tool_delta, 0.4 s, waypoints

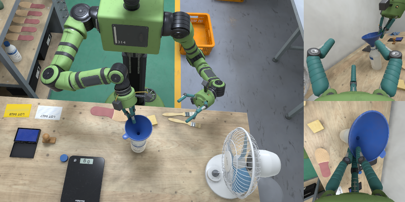R -25 969 419, 25 87 -44, 39 -50 -77, 9. L 203 937 446, -73 -21 -65, -63 -16 76, 102. Camera 1202, 5 88 47, 100 -6 0

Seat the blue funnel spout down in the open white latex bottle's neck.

R501499503498500500491 L500500500500499501500
